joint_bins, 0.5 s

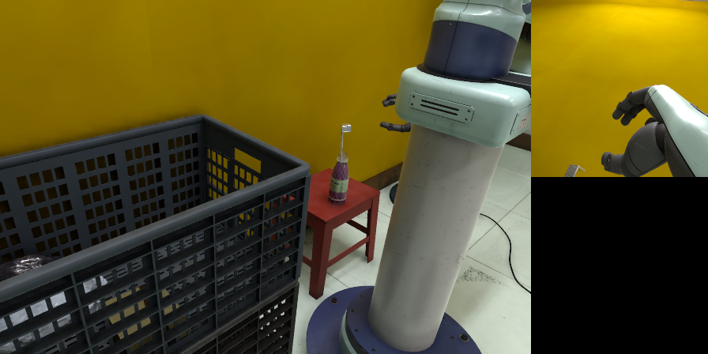R joints 92 107 16 78 -130 -108 5, 270 -197 601, 80 59 -7, 4 5 100, 46, tips 15 16 125, 24 77 125, 6 77 126, -10 40 66, -21 39 60. Camera -275 765 937, 65 -60 -47, -66 -75 4

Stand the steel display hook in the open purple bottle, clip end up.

129 126 128 129 128 128 128 123 128 128 128 128 128 128 128 128 128 128 128 128 128 128 128
